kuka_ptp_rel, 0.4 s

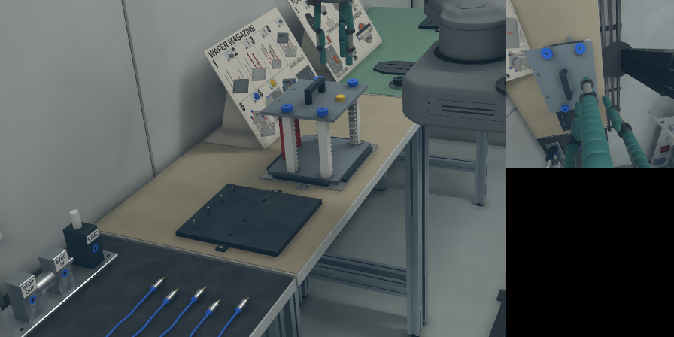R joints 58 -60 9 133 -12 44 47, 396 -124 273, 0 0 -100, -83 -56 0, 55. Torso joints 936. Base. Camera -256 1419 841, 46 -77 -45, -88 -46 -10

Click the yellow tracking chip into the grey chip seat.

PTP_REL {A1 -0.42, A2 0.68, A3 -4.55, A4 -2.52, A5 -2.15, A6 7.74, A7 -2.55}
GRIP(70.2)
